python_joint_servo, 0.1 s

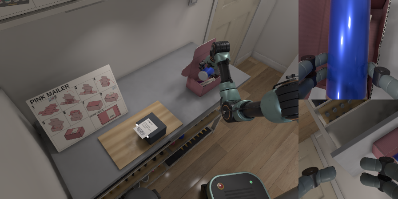R joints -6 30 118 59 -69 -87, 487 -208 139, 48 56 -68, -31 83 47, 30, tips 0 -24 130, 12 23 130, -12 23 131. L joints 27 2 93 6 -101 39, 610 236 144, 33 -6 -94, -76 -61 -23, 51, tips 0 33 145, 12 -35 146, -12 -35 146. Torso joints 775. Base. Camera -222 700 913, 65 -9 -76, -13 -99 0
right.servo_j([-0.104, 0.526, 2.060, 1.024, -1.203, -1.510])
right.gripper.move(0.030)
right.move_thumb(0.000, -0.024, 0.130)
right.move_index(0.012, 0.023, 0.130)
right.move_middle(-0.012, 0.023, 0.131)
left.servo_j([0.470, 0.043, 1.631, 0.107, -1.758, 0.673])
left.gripper.move(0.051)
left.move_thumb(0.000, 0.033, 0.145)
left.move_index(0.012, -0.035, 0.146)
left.move_middle(-0.012, -0.035, 0.146)
torso.move(0.775)
base.move(0.000, 0.000, 0.000)

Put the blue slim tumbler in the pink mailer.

right.servo_j([-0.107, 0.530, 2.063, 1.027, -1.199, -1.509])
right.move_thumb(0.000, -0.024, 0.129)
right.move_middle(-0.012, 0.022, 0.130)
left.servo_j([0.518, 0.066, 1.443, 0.174, -1.686, 0.715])
left.gripper.move(0.036)
left.move_thumb(0.000, 0.009, 0.137)
left.move_index(0.012, -0.014, 0.142)
left.move_middle(-0.012, -0.014, 0.142)
